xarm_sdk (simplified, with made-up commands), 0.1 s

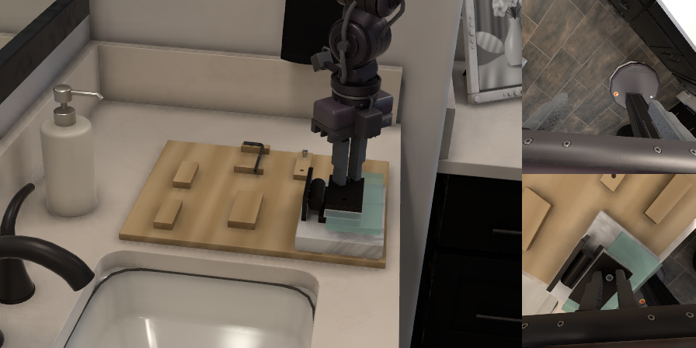R 207 -450 83, 0 0 -100, -100 -7 0, 18. L 343 296 351, 0 0 -100, 0 -100 0, 110. Base. Camera 897 430 697, -46 -74 -49, -86 51 3
right.set_servo_cartesian([206.9, -449.6, 83.4, 179.9, -0.1, -86.1])
right.set_gripper_position(137)
left.set_servo_cartesian([342.8, 295.9, 350.6, -179.9, 0.1, 0.0])
left.set_gripper_position(850)
base.move(0.0, 0.0, 0.0)

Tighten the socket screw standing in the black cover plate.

right.set_servo_cartesian([207.3, -449.6, 83.7, 179.9, 0.0, -86.1])
right.set_gripper_position(0)
left.set_servo_cartesian([342.9, 296.0, 350.6, -179.9, 0.1, 0.0])
base.move(0.0, -0.3, 0.0)
